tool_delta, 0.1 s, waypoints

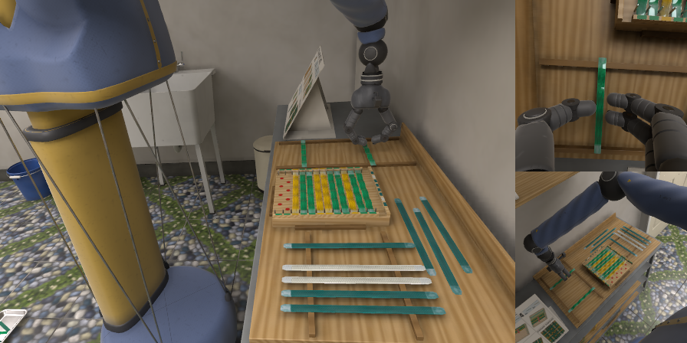R 303 442 981, -1 99 -11, -99 0 10, 14, tips 0 -19 159, 15 18 160, -15 17 160. Base. Camera 499, -4 46 89, 100 9 0

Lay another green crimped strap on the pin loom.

R499500513500500500500t500500500i500499500m500500500 B500500500
